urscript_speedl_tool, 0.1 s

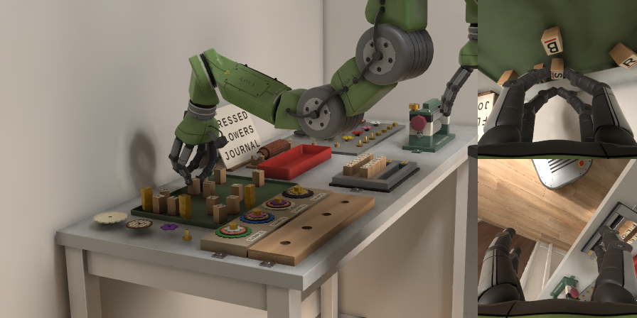R 515 321 1711, 0 100 0, -100 0 5, 126, tips 18 -74 147, 18 74 147, -18 74 147, -18 -74 147. L -121 448 1703, -21 94 26, -78 0 -63, 16, tips 18 15 147, 18 -17 147, -18 -6 146, -18 7 146. Base. Camera 497, -1 24 97, 100 3 0

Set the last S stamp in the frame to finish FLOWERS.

speedl(in_tool([0.000, 0.000, 0.000, 0.00, 0.00, 0.00]), a=5) # right
rq_move(0) # right
set_thumb([0.000, 0.000, 0.000]) # right
set_index([0.000, 0.000, 0.000]) # right
set_middle([0.000, 0.000, 0.000]) # right
set_ring([0.000, 0.000, 0.000]) # right
speedl(in_tool([-0.006, 0.000, -0.019, 0.00, 0.00, 0.00]), a=5) # left
rq_move(255) # left
set_thumb([0.000, 0.000, 0.000]) # left
set_index([0.000, 0.000, 0.000]) # left
set_middle([0.000, 0.000, 0.000]) # left
set_ring([0.000, 0.000, 0.000]) # left
set_base([0.000, 0.000, 0.00])
